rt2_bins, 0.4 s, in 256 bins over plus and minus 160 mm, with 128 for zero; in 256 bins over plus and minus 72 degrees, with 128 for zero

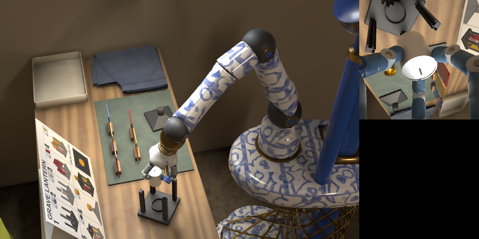R 486 154 1026, 29 -13 -95, 87 -37 32, 39, tips 0 -29 146, 22 13 146, -25 14 146. Base. Camera 426 1212 2384, -1 -69 -73, -100 3 -1

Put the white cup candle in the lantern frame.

0 121 129 88 129 131 128 211 128 128 128 128 128 128 128 128 128 128 128 128
